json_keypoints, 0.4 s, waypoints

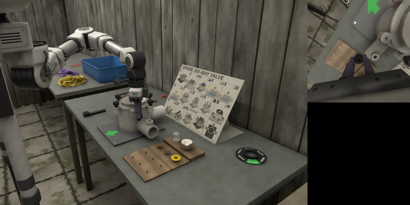R 565 -173 916, 0 0 -100, 71 71 0, 25. Base. Camera 50 -892 1310, 60 72 -37, 76 -65 -3
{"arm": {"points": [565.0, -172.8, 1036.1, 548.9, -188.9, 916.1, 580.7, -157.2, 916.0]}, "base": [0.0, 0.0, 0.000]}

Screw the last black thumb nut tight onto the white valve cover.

{"arm": {"points": [581.7, -128.8, 1082.4, 583.0, -146.1, 962.3, 579.8, -110.5, 962.4]}, "base": [0.1, 0.0, 0.000]}
